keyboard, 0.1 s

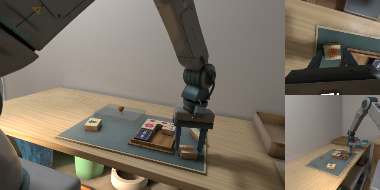R 163 301 544, 0 100 0, -100 0 4, 60. Base. Camera 341, 2 26 97, 100 -7 0

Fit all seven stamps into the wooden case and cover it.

-
